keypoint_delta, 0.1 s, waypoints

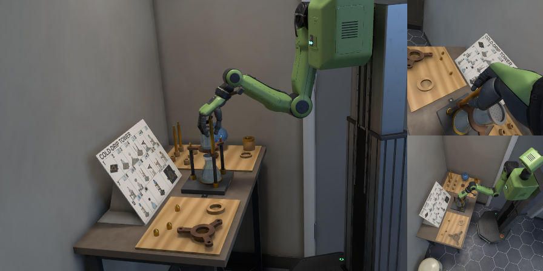R -12 537 1599, 1 100 0, -96 1 -29, 19, tips 15 33 125, 21 67 127, 4 66 127, -10 40 66. Base. Camera 780, -3 32 95, 100 8 0

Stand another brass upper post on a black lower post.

R500456500511501504488501497t500491499i503502498m502503498r500500500 B500500500
